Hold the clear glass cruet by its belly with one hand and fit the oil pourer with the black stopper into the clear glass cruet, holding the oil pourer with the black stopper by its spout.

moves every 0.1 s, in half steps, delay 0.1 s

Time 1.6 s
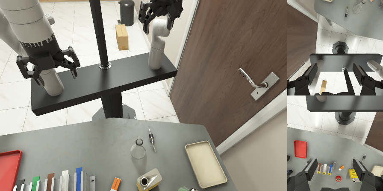C551 R440595337500600500592500540085e369519372 L518576385500600500408500460085e532514460

hold
R507502493502502500500 L499502492
R518508486504506502500 L500506482
R527514477508516503500 L502514466500502500500
R533518474515526504500 L502520449498504498500
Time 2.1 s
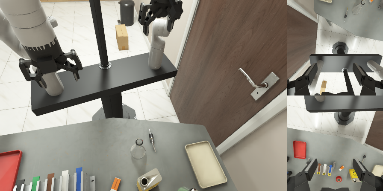C551 R443596334499600503594500534085e373522365 L518577381500600500408500460085e532515457

R533522472519532506500 L501526439496504498500
R533526474521534506500 L499532440494504499500
R535526476521534504500 L501536443494504499500
R533528476520534502500 L502538445496506498490
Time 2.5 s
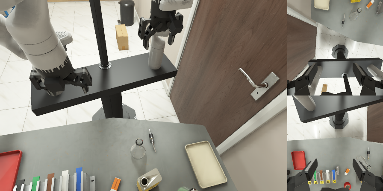C551 R451601328498598519600500509085e383530348 L518584368501600496407500463085e531516447

R532530478520534500500 L502540445496506498500
R531532476520534498500 L500542448494506499488
R529532476520534496500 L500544450494504497500
R530534478521534493500 L502548451494504497489
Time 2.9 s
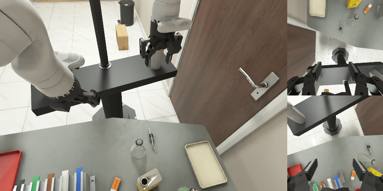C551 R458608323505594534599500483085e387538338 L519593356503600493406501467066e530519439

R530534480521534493500 L501548454494506499500
R530536478519534492500 L501548456494506499489
R528534481519534490500 L501552456494504499500
R526536481519534490500 L501552458494504499488
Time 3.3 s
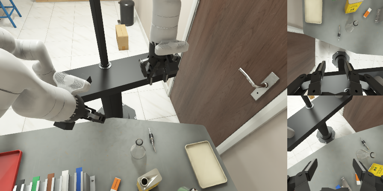C551 R464615320518588544592500461085e386543332 L519603347504599490404501471047e530520433

R528538481517534490500 L503554459494506499500
R526538481517534488500 L499552462494506499490
R526538483516536484500 L499556462494504499500
R524538481514536484500 L502556464494504501500e493512475
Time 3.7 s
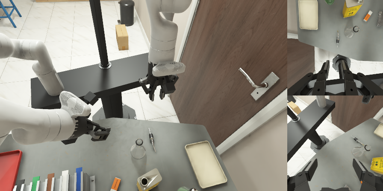C551 R470623316537579548579501439085e381549326 L519615338504599486403501474030e529523427

R526538483514534484500 L502556466494506501500
R526538485514534482500 L502558466494506499500
R524540485512536480500 L498558466494506499500
R524538485510536481500 L500558470494504499500
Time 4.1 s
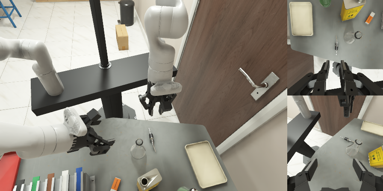C551 R477633311560567543558501418085e368555322 L519630330504598482402500479030e528528418

R525538487508536481500 L503558471494504499500
R523538487508536479500e455520495 L503556473494504499500
R523540487508534479500e465520494 L501552476494504501500
R522540485506534479500e464532488 L502546480496504500500
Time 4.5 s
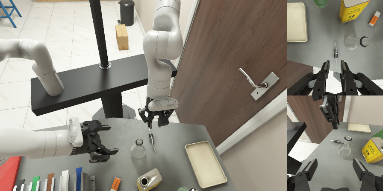C551 R483642309579554529535501406085e360561320 L520642323504597478402500482030e528532412

R519538490504532479500e458546483 L502542486498504498500
R517536492502530482500e453562477 L501532488
R517534494500528484500e448582472 L499528490498502500500
R518536496501520488500 L501526492
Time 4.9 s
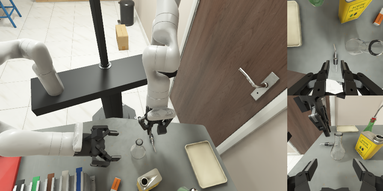C551 R487650306590542512513500401085e351574314 L520650321504597477401500484030e528535407

R518538498499514492500 L501526492498500500500
R514528498 L501520494
R508514501 L502510498
R506504501
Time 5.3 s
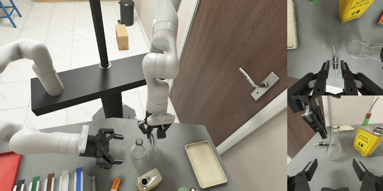C551 R490656306592539506507500400085e348588310 L520654319504597476401500484030e528536405

R502502502 L500502500
hold
hold
R510502501 L500506498
R520506502 L499516494
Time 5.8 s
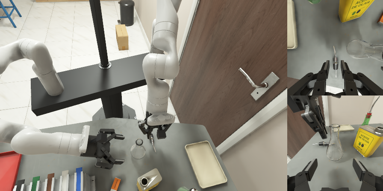C551 R490657306592539506507500400085e348589309 L520654319504597476401500484030e528537405

R535514504 L501528492
R545518503500502500497 L501532492500500500495
R549518506 L501532492
R542516501500502500492 L499530492500500500493
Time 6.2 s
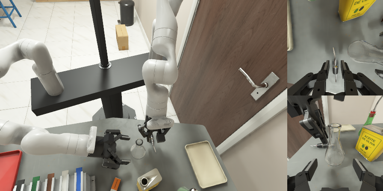C551 R499660307592539506507500400085e356595305 L520660318504597476401500484030e528540401

R532514500 L499524494
R527510505500500500496 L502518496
R516506500 L502512498
R510504499 L502508498
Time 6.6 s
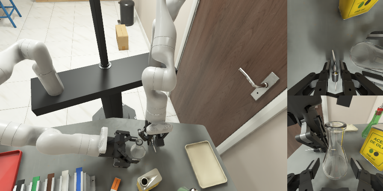C551 R506662307592539506506500400076e361599303 L520666316504597476401500484023e528542398

hold
hold
hold
R500500500500500500480 L500498502500500500477
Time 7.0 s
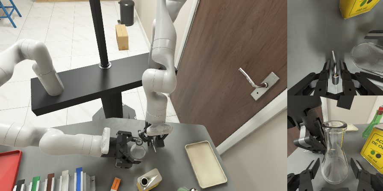C551 R506663307592539505506500400076e361599303 L521666316504597476401500484023e528543398

hold
L500500500
hold
hold
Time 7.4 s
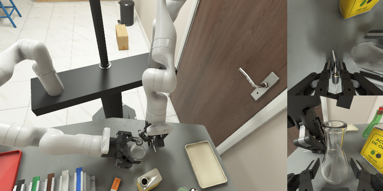C551 R507663307592539505506500400071e361599303 L521666316504597476401500484007e528543398

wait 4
R500500500500500500490
hold
hold
hold
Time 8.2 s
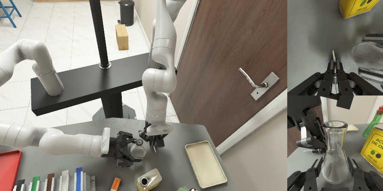C551 R507663307592539505506500400062e361599303 L521666316504597476401500484006e528543398

hold
hold
hold
L500490500
L500480500496502500500e495488513
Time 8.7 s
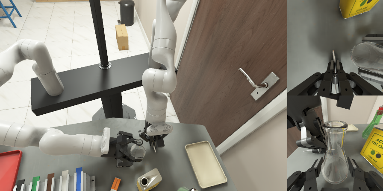C551 R506663307592539505506500400062e361599303 L521666316504597476401500484006e528542399

L500466496486508500500
L498462498478516499500e513462543
L498460498473520497500e532460549
L498460498472522499500e544464545
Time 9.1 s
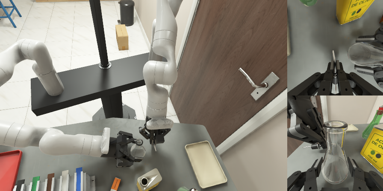C551 R506663307592539506506500400062e361599303 L520660316503594467400500490006e529537404

L498460496470524502500e547470543
L498460496470526502500e549474540
L496462496472524503500e552480534
L496462498472524505500e552486530
